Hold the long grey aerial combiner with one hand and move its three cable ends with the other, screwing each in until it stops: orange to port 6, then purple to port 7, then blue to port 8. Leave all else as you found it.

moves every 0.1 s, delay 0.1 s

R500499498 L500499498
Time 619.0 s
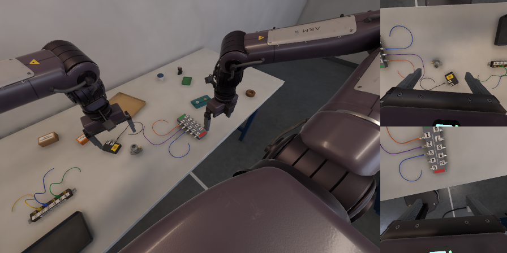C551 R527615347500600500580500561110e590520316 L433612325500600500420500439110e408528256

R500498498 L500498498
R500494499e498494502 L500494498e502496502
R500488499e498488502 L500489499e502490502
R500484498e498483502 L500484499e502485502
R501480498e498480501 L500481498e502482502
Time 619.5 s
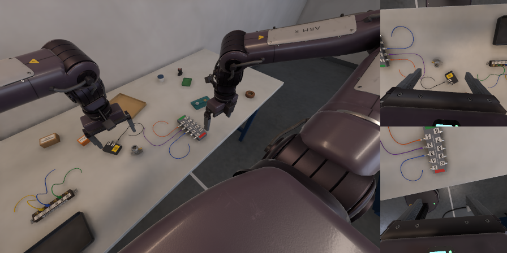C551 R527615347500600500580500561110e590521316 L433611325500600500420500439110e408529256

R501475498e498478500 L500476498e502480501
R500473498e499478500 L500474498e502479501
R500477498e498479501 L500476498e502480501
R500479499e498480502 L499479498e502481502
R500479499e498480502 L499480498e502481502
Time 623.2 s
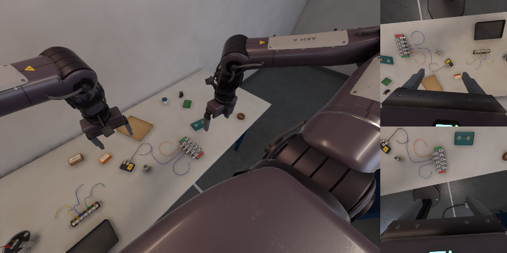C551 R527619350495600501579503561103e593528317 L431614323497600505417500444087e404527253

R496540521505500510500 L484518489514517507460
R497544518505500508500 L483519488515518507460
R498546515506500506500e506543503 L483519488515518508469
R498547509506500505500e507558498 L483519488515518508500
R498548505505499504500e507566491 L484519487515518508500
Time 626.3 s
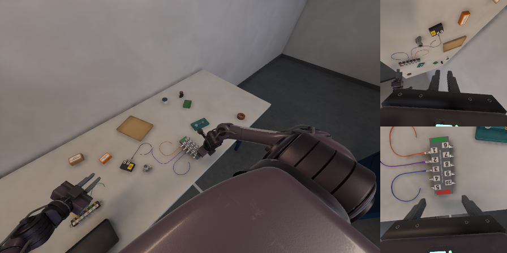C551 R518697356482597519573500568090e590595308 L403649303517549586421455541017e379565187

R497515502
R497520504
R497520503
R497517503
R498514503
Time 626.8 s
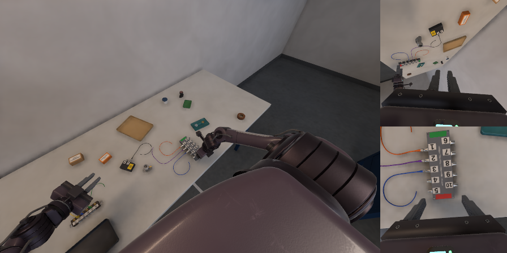C551 R516705358482597519573500568090e585601307 L403649303517549586421455541017e379565187

R498512501
R499508500
R499505501
hold
R500500499
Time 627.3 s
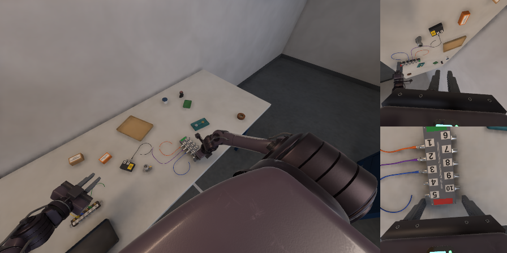C551 R515712359482597519573500568090e581604307 L403649303517549586421455541017e379565187

hold
hold
R500499499500500500460
R500499499500500500460
R500499499501500500460
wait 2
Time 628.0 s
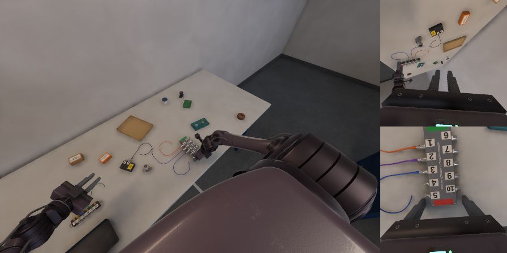C551 R515712359482596519573500568083e581604307 L403649303517549586421455541017e379565187

R501499500500500500460
R501499500500500500460
R501500499500500500490
R500499499500500500490
R500499499500500500490
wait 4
R501497500500499498500
R502494502500498496500
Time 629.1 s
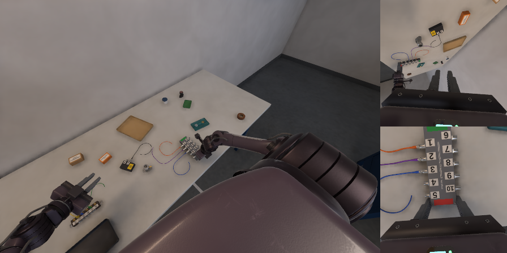C551 R515712359483597520573499568059e581604307 L403649303517549586421455541017e379565187

R503490503500496493500
R504486504500495490500
R505482506501493487500
R505480507501492485500
R503477508502492483500
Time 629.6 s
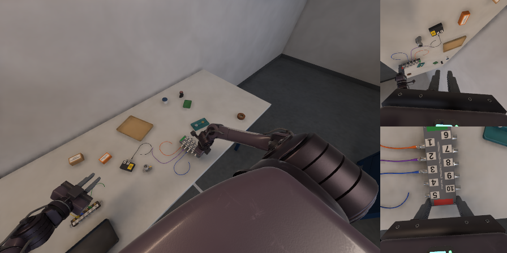C551 R517705362500598519565486575059e578603311 L403649303517549586421455541017e379565187

R502477508503491482500
R501478508504491483500
R500478507504491483500
R497478504506491485500
R494479501508492487500
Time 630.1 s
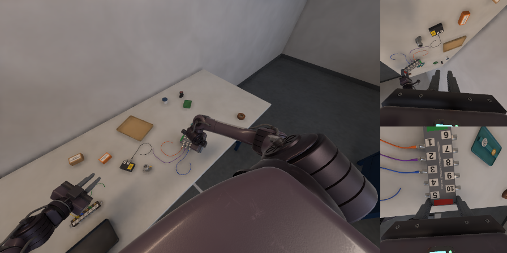C551 R518693366528592526543463583059e567605316 L403649303517549586421455541017e379565187

R491480496511492492500
R488480490514493498500
R485481483516493505500
R481482479517493510500
R483487479514494512500
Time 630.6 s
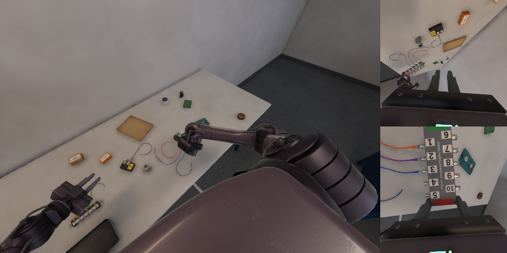C551 R511683362528581552529441575059e568604317 L403649302517549586421455541017e380565187

R485492483510496513500
R486493486508497513500e505472519
R486493486508497512500e499474519
R487493485507496513500e492472521
R486493486506496514500
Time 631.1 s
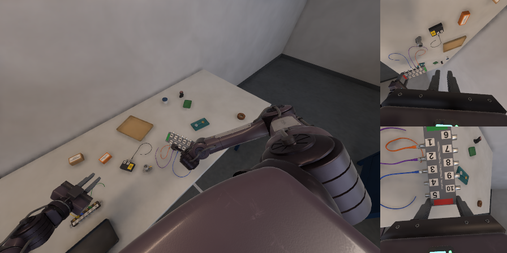C551 R503679353506573568538436566059e573589326 L403649303517549586421455541017e379565187

R485494486505497514500
R484495485504497515500e469483519
R485495485503496515500e468487515
R486495486502497515500e468492511
R484495486501497515500
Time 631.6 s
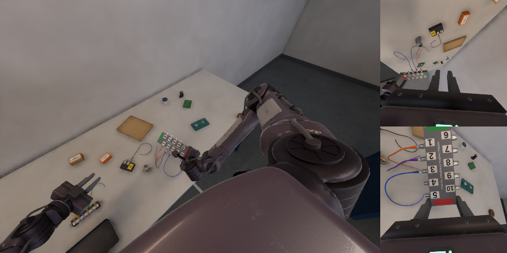C551 R494677345482567572550443565059e560578337 L403649303517549586421455541017e380565187

R483496485500497515500e475507502
R479495482498497518500e490520494 L505498499501502500500
R473494475495496523500e502527489 L511494500503504500500
R468492471492495525500e510523488 L520489502505507501500
R468493469489495524500e516518488 L529486502508511501500
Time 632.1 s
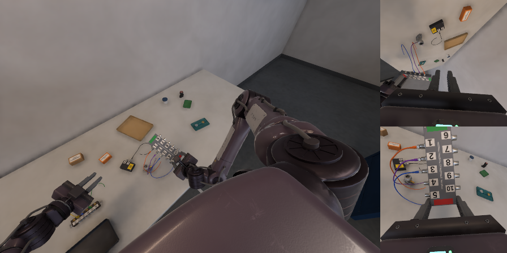C551 R481674335455561566561467572059e550583337 L406647303520546586422454543017e380565187

R469493469486495521500e520513489 L536483503510513500500
R471493469484495518500e520509491 L539482503511514500500
R474493472484495516500e517506492 L539480503511515501500
R479494475486496513500e514505493 L539480503511516501500
R486495482490497509500e509504495 L537483505510514501500
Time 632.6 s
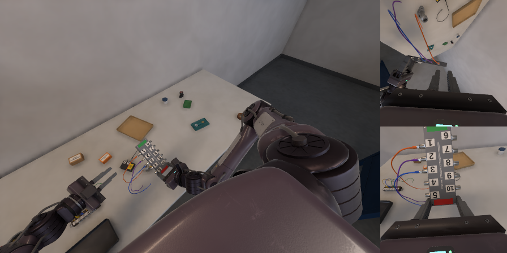C551 R465672319431557545559509580059e559590332 L425638305543530585436443552017e379566190

R491496488493498506500 L534487507509512501500
R495497493496499503500 L527493511506508500500
L520500516503504500500
R500498499500500501500 L515506518501502500500
L510508518
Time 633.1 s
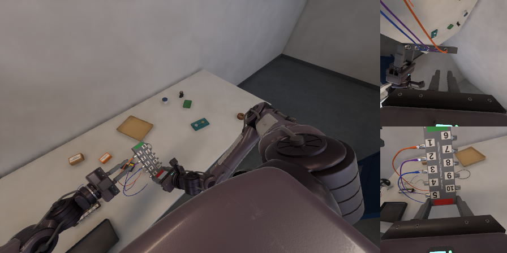C551 R461671314426556538556520580059e561591330 L440635312556521580445437555017e379570200

L506510515
L502510512
L499508509
L499506505
L500503502
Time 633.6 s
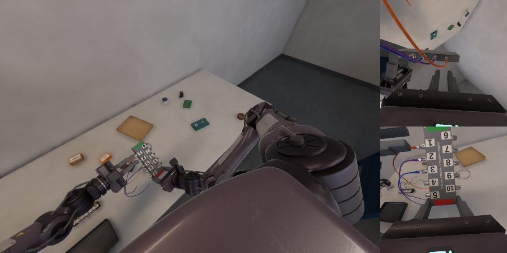C551 R461670314426556538556520580059e561591330 L442640319556521580445437555017e381575209

hold
hold
hold
hold
hold
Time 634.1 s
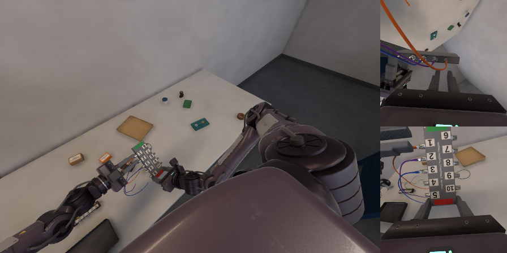C551 R461670314426556538556520580059e561591330 L441641320556521580445437555017e381576210

hold
hold
hold
hold
hold
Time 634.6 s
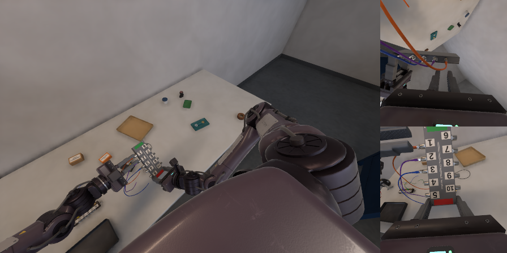C551 R461671314426556538556520580059e561591330 L441641320556521580445437555017e381576210

hold
hold
hold
hold
hold
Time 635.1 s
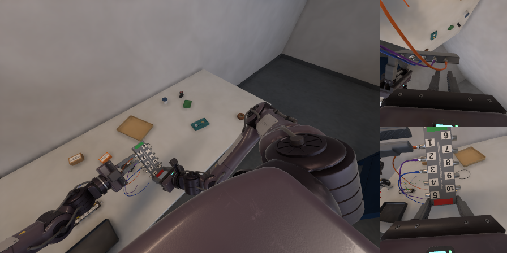C551 R461670314426556538556520580059e561591330 L441641320556521580445437555017e381576210

hold
hold
hold
hold
L501500499
L499503501
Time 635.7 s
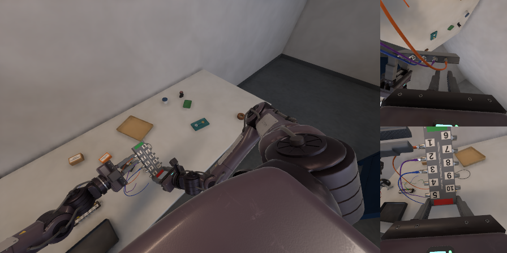C551 R461670314426556538556520580059e561591330 L441641320556521580445437555017e381576210

L497506504
L495509505500500499500
R501499499 L494510505
L493508503
L494506502503501503500e502502508
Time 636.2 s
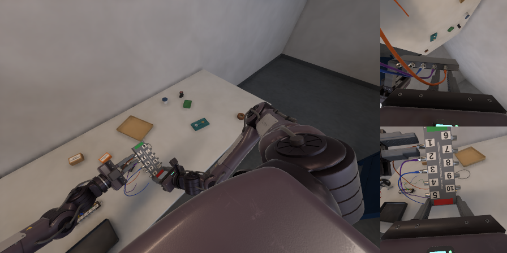C551 R462671314426556538556520580059e561591330 L439645322556520580445437555017e383578212

L497504500514505520500e501497512
L500501499527509538500e500492514
L500499499533511545500
L501499499533512547500e501496508
L501499499533512547500e501500502
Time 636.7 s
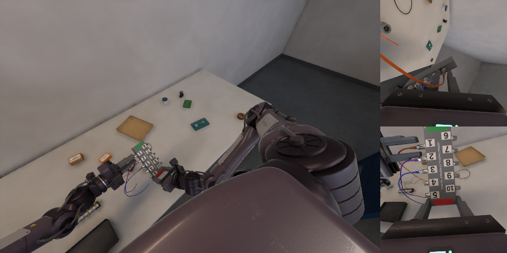C551 R462671314426556538556520580059e561591330 L437647323556520580497404526017e383576217

L501499499534512547500e501502501
L500500499534511547500e501503501
L500499499534511547500e500500501
L501499499533512547500e500500501
L501499499533512547500e501502501
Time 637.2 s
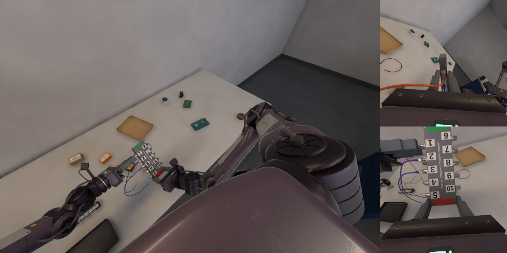C551 R462671314426556538556520580059e562591330 L437647323556520580573443463017e383576218

L501499499534512547500e501501502
L501499498534512547500e501501502
L501499499533512548500e500499501
L500499499531511544500
L500499499520507527500
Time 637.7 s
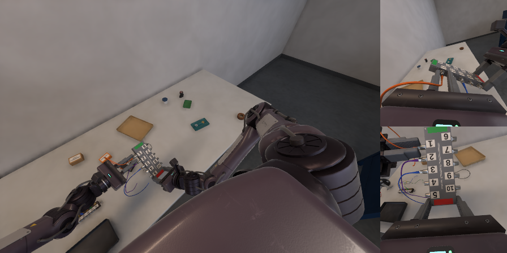C551 R462671314426556538557520580060e561591330 L438647323556520580567546442018e383576218

L500499499507502510500
hold
hold
R501498499501500501500
hold
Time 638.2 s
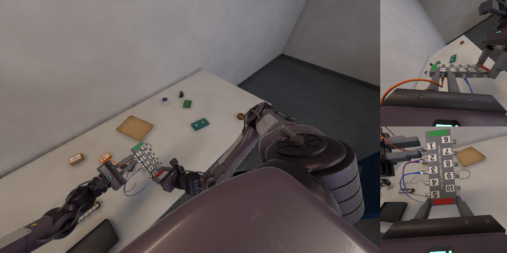C551 R462671314426556538556520580059e561591330 L438647323556520580556563445017e383575219

R500499499
hold
hold
hold
hold
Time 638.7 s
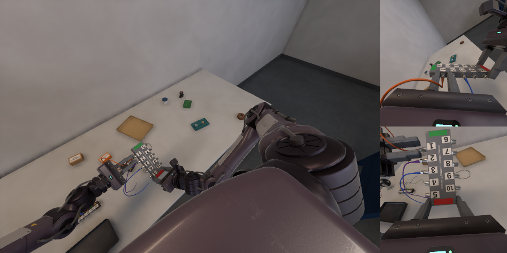C551 R462671314426556538556520580059e561591330 L437647323556520580556562445017e383575219

hold
hold
hold
hold
hold
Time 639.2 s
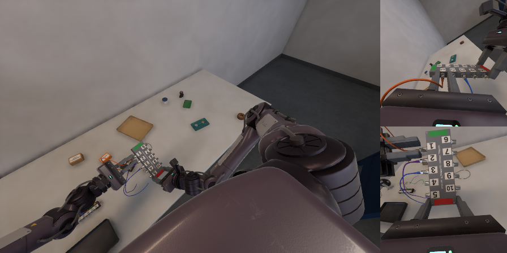C551 R461671314426556538556520580059e561591330 L438647323556520580556562445017e383575219

hold
hold
hold
hold
hold
hold
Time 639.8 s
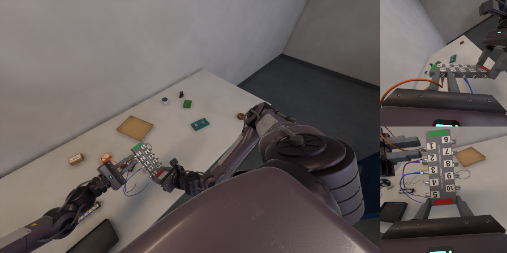C551 R461671314426556538556520580059e561591330 L438647323556520580556562445017e383575219

hold
hold
L496503501498500497500
L493506502496499494500
L495504501497499495500
hold
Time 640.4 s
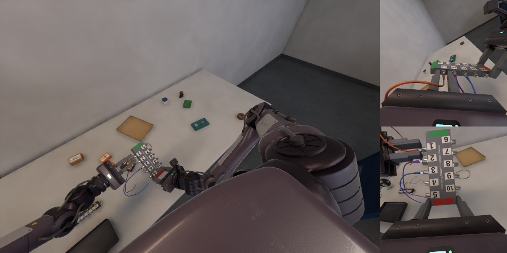C551 R461671314426556538556520580059e561591330 L435648324556520580560557444017e383576219

hold
L501499499
hold
hold
L501499499500500500482
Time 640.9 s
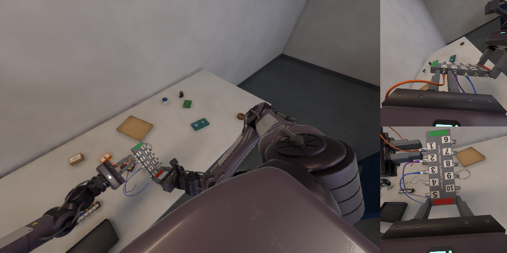C551 R461671314426556538556520580059e561591330 L435648324556520580560557444017e384577219

hold
hold
hold
hold
hold
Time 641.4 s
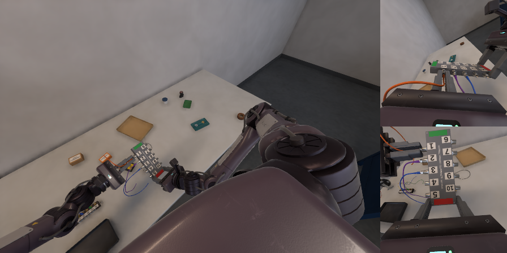C551 R461671314426556538556520580059e561591330 L436648324556520580560556443007e384577219

L500499499497499497500
L500499499486495481500
L500499499473491463500
L500499498467488454500
L501499498467488453500e502511489
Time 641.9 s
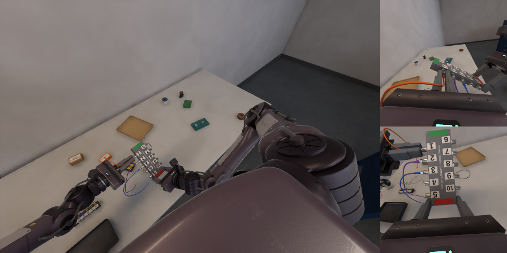C551 R461671314426556538556520580059e561591330 L435648324557521580579513440007e384578216

L501499499467488453500
L501499499466488453500
L500499499466488453500
L501499499467488453500
L501499499467488454500e504510493
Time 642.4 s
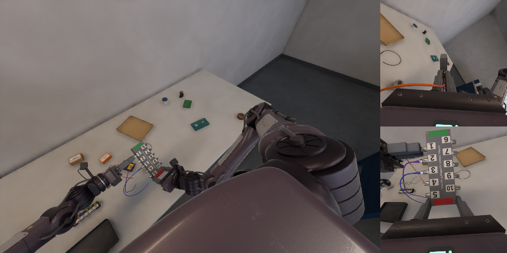C551 R461671314426556538556520580059e561591330 L435648324557520580554418482007e385584209

L501499498466488454500
L501499499466488453500
L501499499466488453500
L501499499467488453500
L501499499467488454500e505509495
